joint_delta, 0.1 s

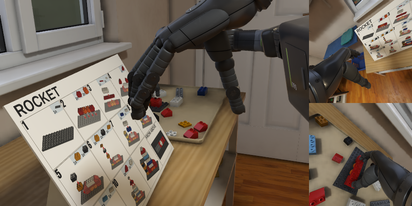R joints 89 66 -72 107 58 -79 59, 554 -344 58, -9 3 -100, 95 -30 -9, 82, tips 15 -1 124, 23 95 125, 6 95 123, -10 40 66, -21 39 59. L joints 122 90 -64 115 93 -97 26, 397 424 279, 0 0 -100, -100 0 0, 96, tips 15 12 123, 21 -106 124, 4 -106 125, -13 -107 122, -28 -104 102. Torso joints 139. Base. Camera 400 788 406, 10 -94 -32, -99 -10 -3

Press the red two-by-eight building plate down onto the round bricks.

R505502472498509514505499t500499500i501499500m501499503r500500500l500500500 L502497502498500497501500 T499 B500500500
